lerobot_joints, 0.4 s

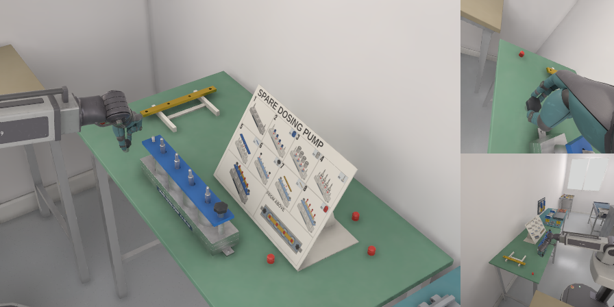R joints 3 81 33 36 -66 -72, 601 77 67, 0 0 -100, 52 85 0, 26, tips 15 25 122, 24 66 123, 6 66 123, -8 28 66, -17 30 58. Torso joints 694. Base. Camera 146 -1387 1220, 38 68 -63, 87 -49 -1
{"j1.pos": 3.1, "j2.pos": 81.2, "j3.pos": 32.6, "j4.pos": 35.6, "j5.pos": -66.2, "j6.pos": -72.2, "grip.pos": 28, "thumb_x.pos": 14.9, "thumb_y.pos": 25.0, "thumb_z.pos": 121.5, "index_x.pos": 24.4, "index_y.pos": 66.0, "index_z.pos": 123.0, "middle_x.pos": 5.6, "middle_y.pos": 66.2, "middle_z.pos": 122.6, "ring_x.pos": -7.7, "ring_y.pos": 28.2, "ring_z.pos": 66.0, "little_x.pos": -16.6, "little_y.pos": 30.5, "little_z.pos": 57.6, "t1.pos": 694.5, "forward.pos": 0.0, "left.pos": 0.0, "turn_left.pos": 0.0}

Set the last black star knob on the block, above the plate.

{"j1.pos": 4.8, "j2.pos": 86.0, "j3.pos": 66.6, "j4.pos": 37.2, "j5.pos": -80.9, "j6.pos": -84.1, "grip.pos": 12, "thumb_x.pos": 17.9, "thumb_y.pos": 47.9, "thumb_z.pos": 113.5, "index_x.pos": 21.4, "index_y.pos": 52.0, "index_z.pos": 119.0, "middle_x.pos": 5.6, "middle_y.pos": 54.1, "middle_z.pos": 117.6, "ring_x.pos": -8.7, "ring_y.pos": 28.4, "ring_z.pos": 62.4, "little_x.pos": -16.3, "little_y.pos": 30.9, "little_z.pos": 57.8, "t1.pos": 694.5, "forward.pos": 0.0, "left.pos": 0.0, "turn_left.pos": 0.0}
